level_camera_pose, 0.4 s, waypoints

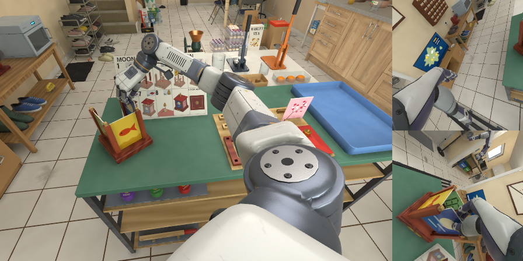R -262 421 607, -34 92 20, -65 -8 -76, 0, tips 15 40 125, 24 54 125, 6 52 126, -10 43 55, -22 42 50. L -472 348 193, 0 100 0, 81 0 -58, 96, tips 15 12 123, 21 -106 124, 4 -106 125, -13 -107 122, -28 -104 102. Base. Head -54 44. Camera 621, 0 69 72, 100 0 0
R434605402466592520435492424000t500500500i500500500m500500500r500500500l500500500 L382587298500600500581500442096t500500500i500500500m500500500r500500500l500500500 B500500500 E500500

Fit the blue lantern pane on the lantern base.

R434613402466592520435492424000t500514495i499494498m500492496l501499501
